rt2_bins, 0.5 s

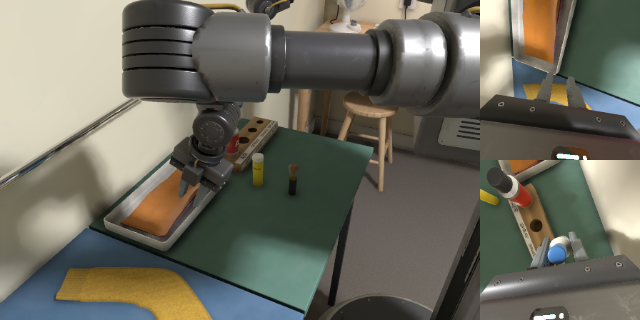R 617 -285 127, 13 41 -90, 96 -28 1, 35. L 530 201 144, 35 -4 -94, -93 10 -35, 26. Base. Camera 198 786 685, 29 -77 -56, -94 -34 -1

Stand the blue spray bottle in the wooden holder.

0 95 180 121 128 128 128 199 128 128 128 128 128 128 194 128 128 128
